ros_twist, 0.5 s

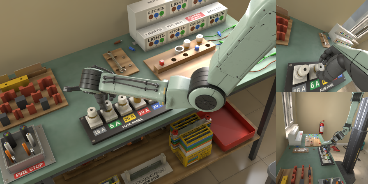R 522 305 93, -1 0 -100, 79 -62 0, 35, tips 20 29 148, 31 83 150, 8 83 150, -13 49 74. Base. Camera -283 536 975, 64 -29 -71, -47 -88 -6

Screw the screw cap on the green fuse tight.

twist: {linear: {x: 0.000, y: 0.000, z: 0.001}, angular: {x: 0.01, y: 0.00, z: 1.34}}
gripper: {position: 0.034}
thumb: {thumb_x: 0.000, thumb_y: 0.000, thumb_z: 0.000}
index: {index_x: 0.000, index_y: 0.000, index_z: 0.000}
middle: {middle_x: 0.000, middle_y: 0.000, middle_z: 0.000}
ring: {ring_x: 0.000, ring_y: 0.000, ring_z: 0.005}
cmd_vel: {linear: {x: 0.000, y: 0.000}, angular: {z: 0.000}}
